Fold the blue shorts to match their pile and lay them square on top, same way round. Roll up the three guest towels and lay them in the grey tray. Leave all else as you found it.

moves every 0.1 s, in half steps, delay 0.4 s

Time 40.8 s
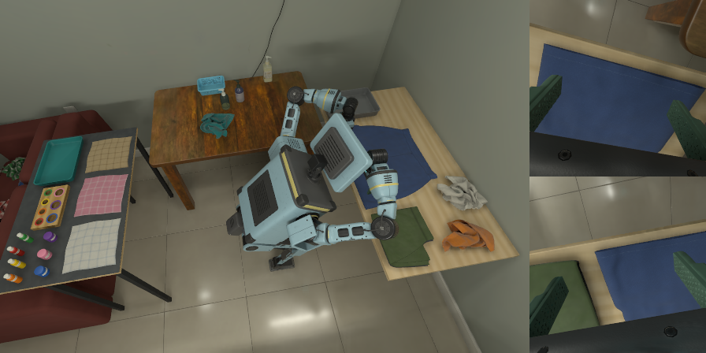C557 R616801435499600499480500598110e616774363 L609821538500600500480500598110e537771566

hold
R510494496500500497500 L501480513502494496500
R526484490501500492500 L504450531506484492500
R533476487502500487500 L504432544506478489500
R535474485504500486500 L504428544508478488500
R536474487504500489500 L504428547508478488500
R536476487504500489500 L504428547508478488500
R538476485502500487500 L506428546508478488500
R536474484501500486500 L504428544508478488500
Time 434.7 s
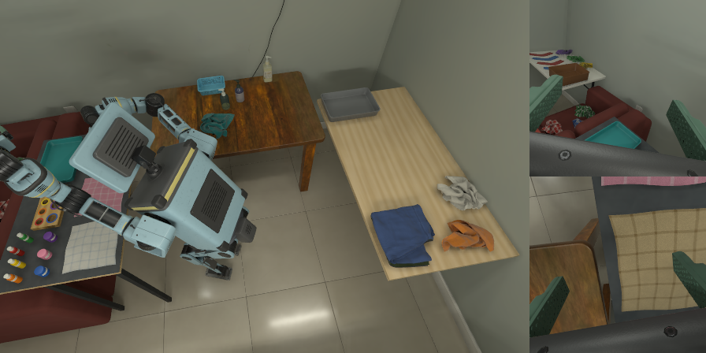C557 R276787492500600500405500468108e338752533 L253668401420507560560500580109e298740381

B503502548
B502502544
B502503541
B502503538
B501502534
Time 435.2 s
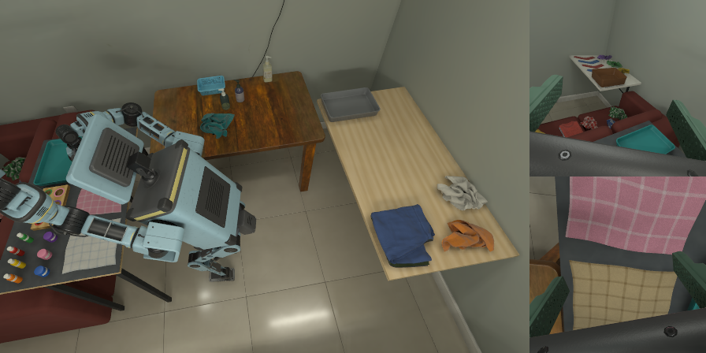C557 R262787465500600500413500450108e318752519 L257668372410507544544500590109e304740363

B501501530
B501501526
B501501522
B501501518
B501501514
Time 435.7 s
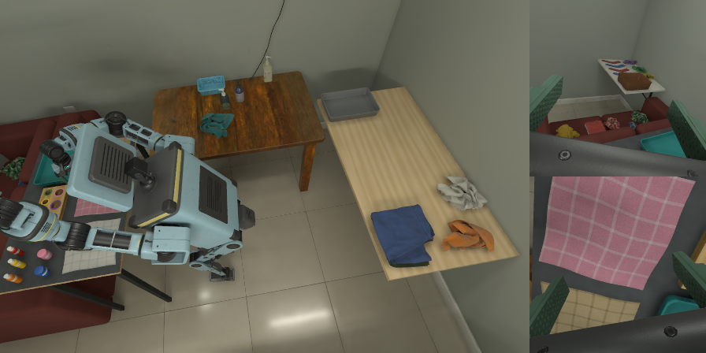C557 R255787443500600500421500438108e301752504 L263668350405507530530500595109e312740347

B500501510
B500500506
hold
hold
hold
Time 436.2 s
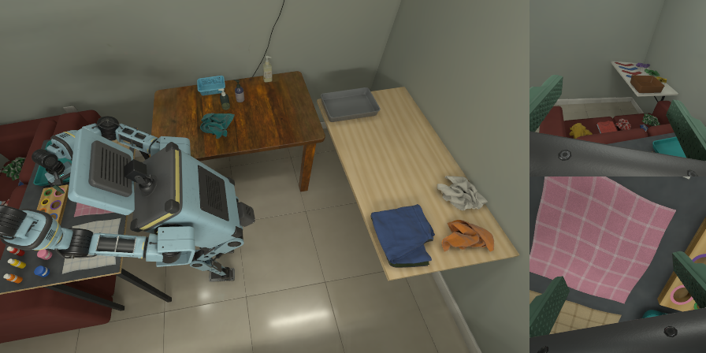C557 R252787431500600500426500432108e293752494 L268668339403507523523500597109e318740339

hold
R507510505
R509520510
R512526513
R513526515500500500495
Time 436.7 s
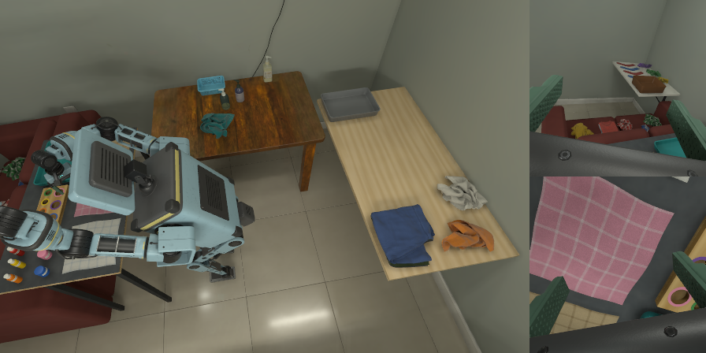C557 R252787431500600500427500432108e293752494 L268668339403507523523500597109e318740339

R513530515
R515532516500500500493
R516536515
R516538515500500500496
R517540517
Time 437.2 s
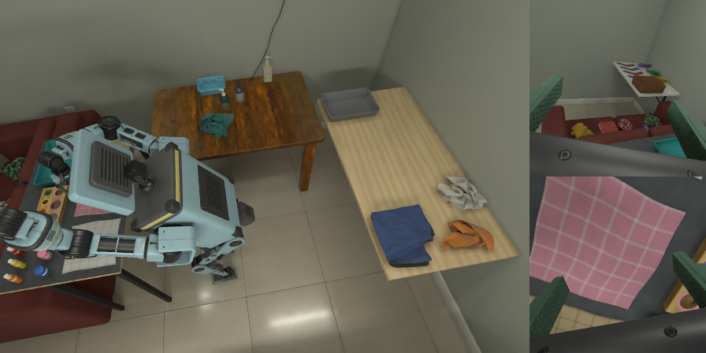C557 R255793434500600500427500432103e294755498 L268668339403507523523500597109e318740339

R516540515500500500497
R516542515e510512523
R516544515499500499497
R515542514
R512542513
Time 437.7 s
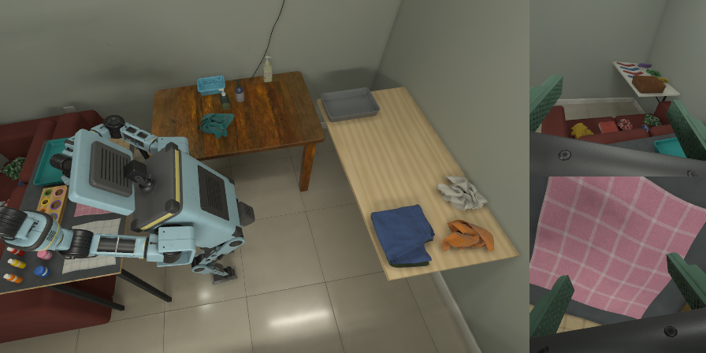C557 R260803438500600500427500432094e295760506 L268668339403507523523500597109e318740339

R513540512
R512540511
R511540509
R511538509
R509534508
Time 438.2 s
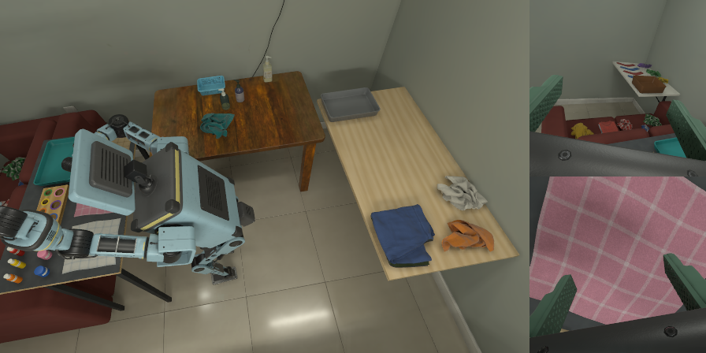C557 R264815442500600500427500432091e298765512 L268668339403507523523500597109e318740339

R508532506
R505530506
R504526504
R503514503
hold
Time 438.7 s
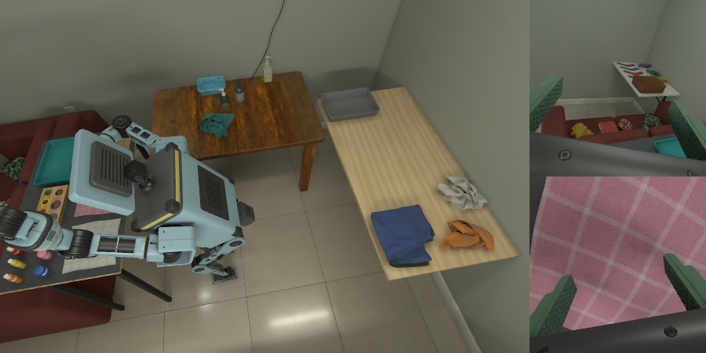C557 R267826445500600499427500432091e299770515 L268668339403507523523500597109e318740339

hold
R501500499
hold
R500504500
R500508500
R500508500
R500506500
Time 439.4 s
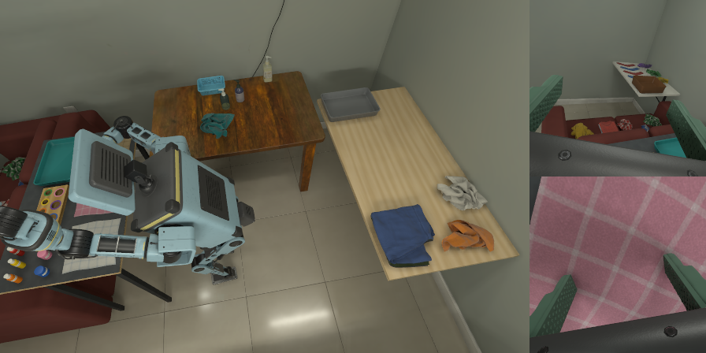C557 R268830446500600499427500432091e300772516 L268668339403507523523500597109e318740339

R500506500
R500508500
hold
R500508500500500500500
hold
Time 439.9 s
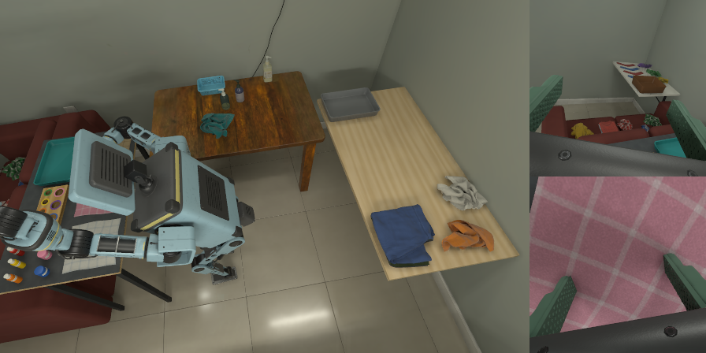C557 R268831445500600499427500432091e300773516 L268668339403507523523500597109e318740339

hold
hold
hold
hold
R500508500499500501495
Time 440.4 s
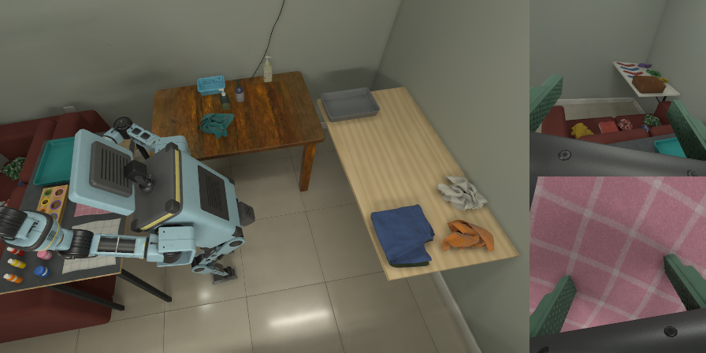C557 R268832445501600501427501432091e300773516 L268668339403507523523500597109e318740339

hold
R500506500
hold
R499508499499500501495
hold
R497506500
hold
R499506501499500501495
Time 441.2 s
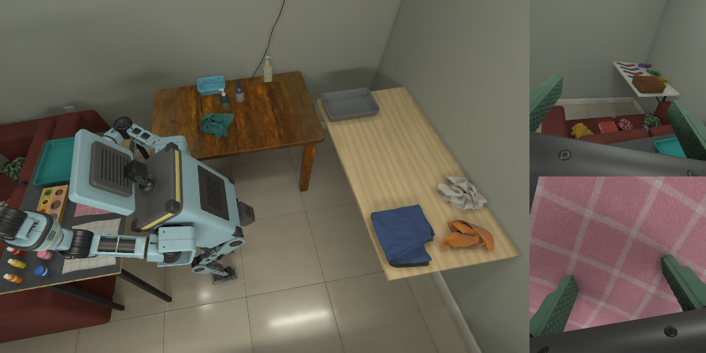C557 R268832446501600500427501432086e300773516 L268668339403507523523500597109e318740339

hold
R499508499
hold
R500508500499500501496
hold
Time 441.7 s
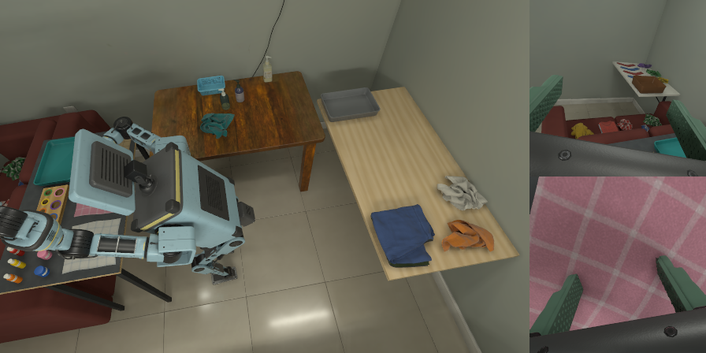C557 R268832445501600500427501432077e300773516 L268668339403507523523500597109e318740339

R497506500
hold
R497508500499500501495
hold
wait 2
R497506500499500501495
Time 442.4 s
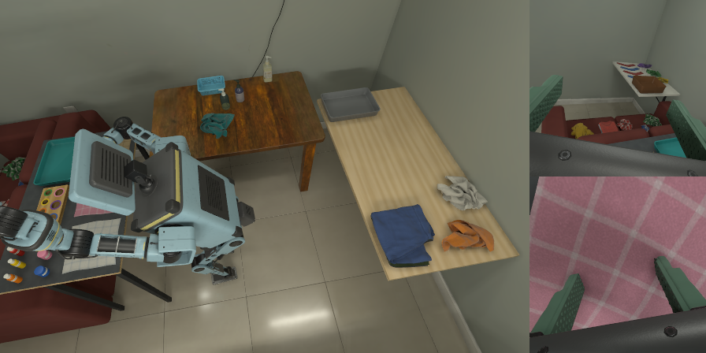C557 R268832445501600500427501432073e300773516 L268668339403507523523500597109e318740339

hold
hold
hold
R497508500499500501495
hold
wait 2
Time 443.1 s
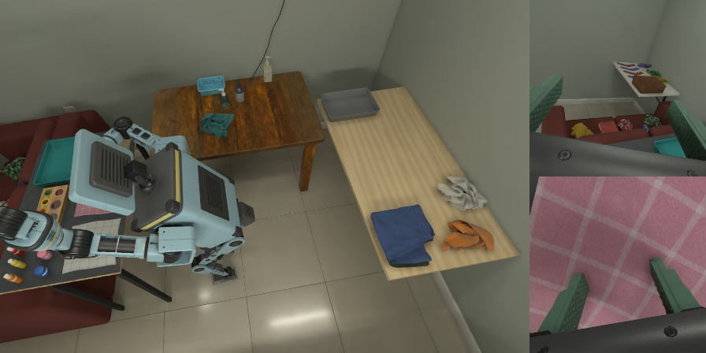C557 R268832446501600500427501432064e300773516 L268668339403507523523500597109e318740339

R499506499499500501495
hold
hold
hold
R497508500499500501495
hold
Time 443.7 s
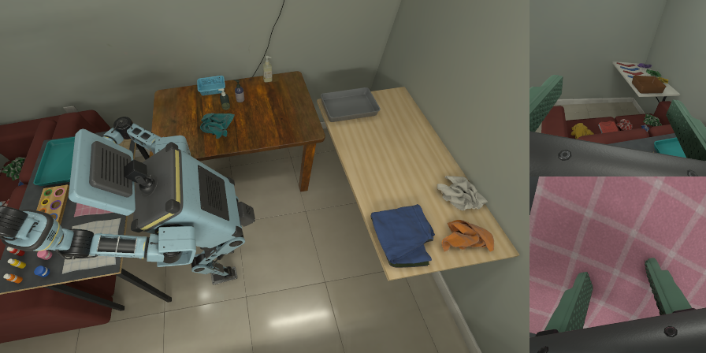C557 R268832446501600500427501432055e300773516 L268668339403507523523500597109e318740339

R497506500
hold
R497508500499500501495
hold
R497506500
hold
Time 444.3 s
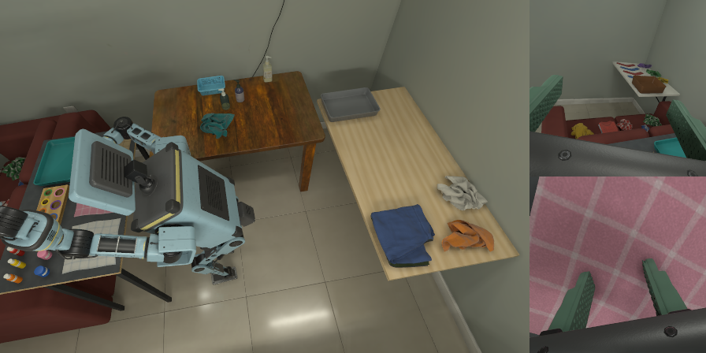C557 R268832446501600500427501432051e300773516 L268668339403507523523500597109e318740339

R499506499499500501495
hold
hold
R497508500
R497508500499500501495
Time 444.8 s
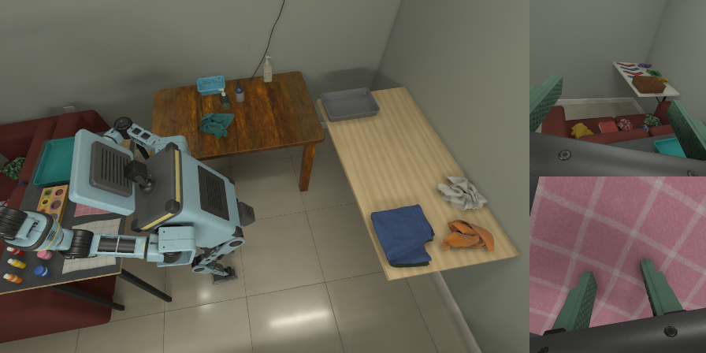C557 R268832446501600500427501432042e300773516 L268668339403507523523500597109e318740339

hold
R499506499
hold
R497506497499500501495
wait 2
R496508498
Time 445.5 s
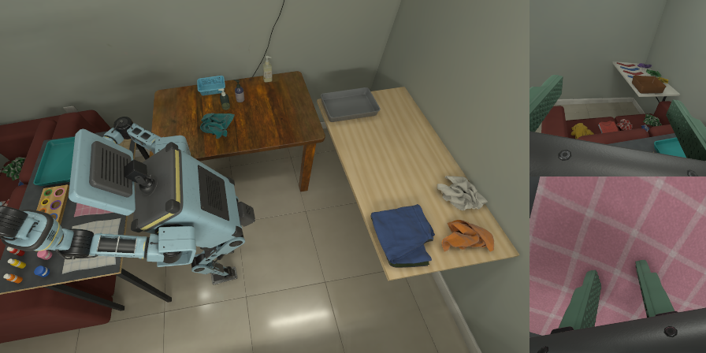C557 R268832446501600500427501432037e300773516 L268668339403507523523500597109e318740339

R496506498499500501495
hold
hold
hold
R499508499499500501495
hold
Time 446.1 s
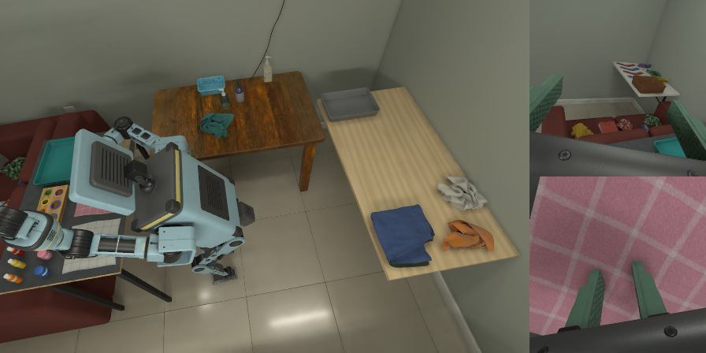C557 R268832446501600500427501432029e300773516 L268668339403507523523500597109e318740339

hold
R497506497
R497506497499500501495
hold
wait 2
R497508500499500501494
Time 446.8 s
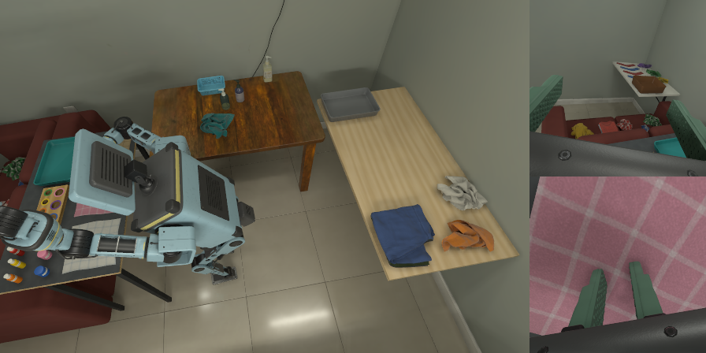C557 R268832446501600500427501432025e300774516 L268668339403507523523500597109e318740339

hold
R496506498
hold
R496506498499500501484
hold
hold
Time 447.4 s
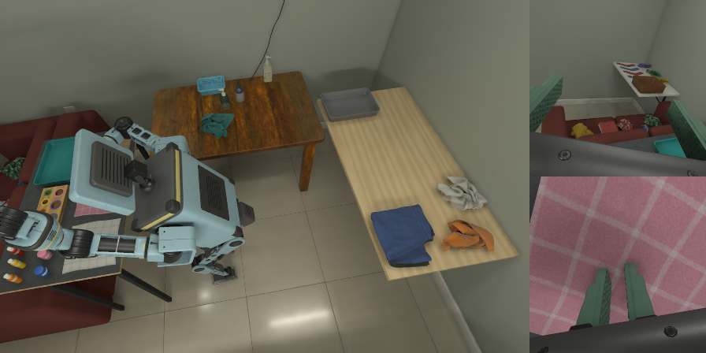C557 R268832446501600500427501432016e300774516 L269667339403507523523500597109e318740339

hold
hold
hold
R496508496
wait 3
R497488497499500501510
R497472497500500503513
R499460499
R500456500499500501514
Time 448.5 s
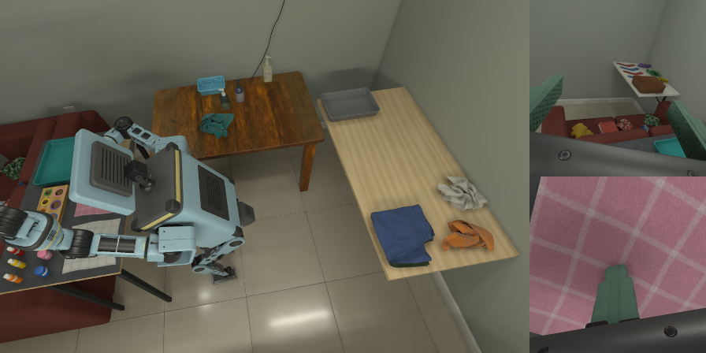C557 R268832446501600500427501432000e300774516 L268667339403507523523500597109e318740339

R499452499
R496448496499500501516
R494446490
R491446487500500500518e493470480
R486446481
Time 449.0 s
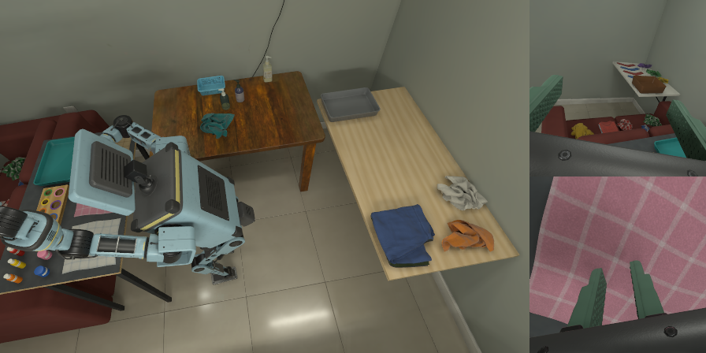C557 R268821445499600500427499432027e300770516 L268668339403507523523500597109e318740339

R482446476501500499518
R479448473
R476448470500500500516
R475452469
R475456466500500500513
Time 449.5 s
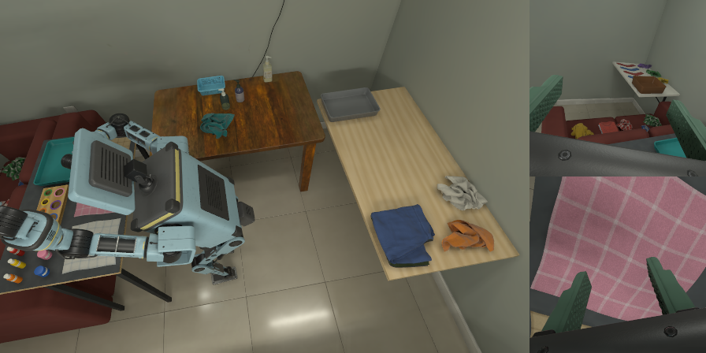C557 R265808442499600500427499432065e299764513 L268668339403507523523500597109e318739339

R474460464
R472464466499500501509
R474470467
R478476472
R488486484
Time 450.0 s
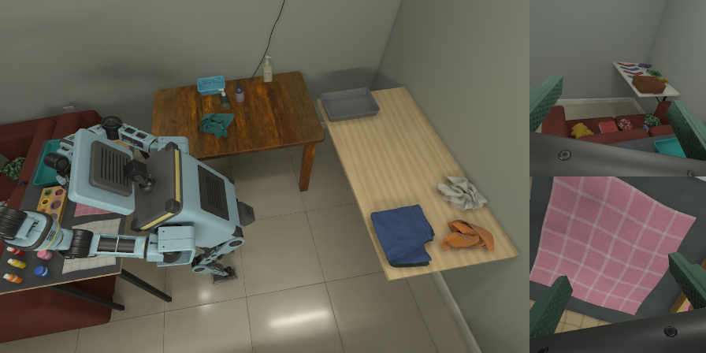C557 R258794433500600500427500432101e294758501 L268668339403507523523500597109e318740339

R496494496
hold
hold
hold
L500500500
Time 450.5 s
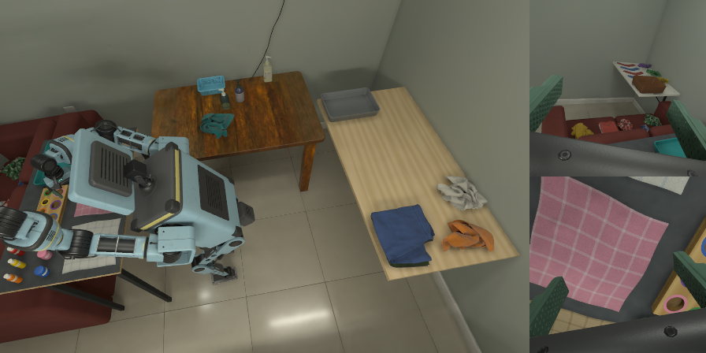C557 R253788426499600499427499432110e291754491 L268668339403507523523500597109e318740339

L501498504496500501500
L504498510489502502500
L506498516484502503500e502502487
Re503492500 L507498520480502504500e502502485
L507500523474504504500e504498483
L508502530469506504500e504498480
L506508534463506503500e503500479
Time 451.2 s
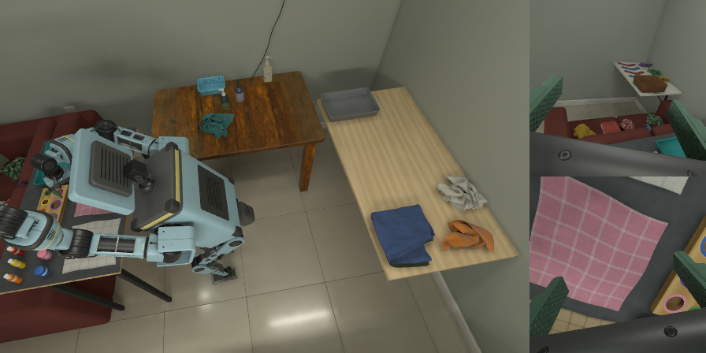C557 R253788426499600499427499432110e291754491 L268667340403507523523504597109e318739339

L503514540459508502500e504500475
L500524543456508502500e503502473
L497534542452510500500e503504473
L493546543451510496500e506500468
L488558540448512493500e506502468
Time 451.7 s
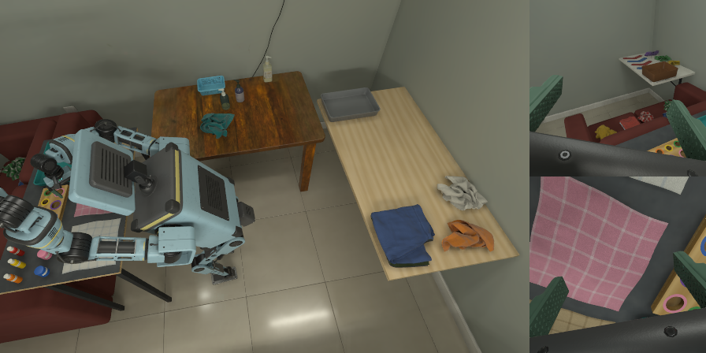C557 R253788426499600499427499432110e292753491 L270668348403510524526531591109e319739334

L484570536445514490500e506504468
L480582531446514484500e509502465
L479594524447514480500e511506461
L478606514448516477500e511508461
L478616506449518473500e511510461
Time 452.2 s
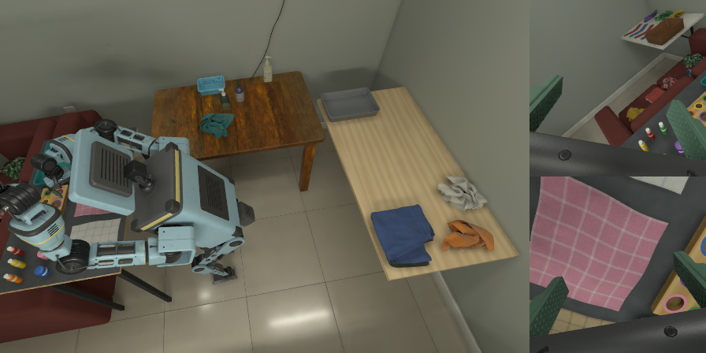C557 R253788426499600499427499432110e292753491 L269679359406524525535568565109e320740326

L480622496454518469500e511510464
L487626485458518465500e512510463
L492628475463518464500e514512461
L499628469467518463500e514510464
L505626463471518459500e515512466
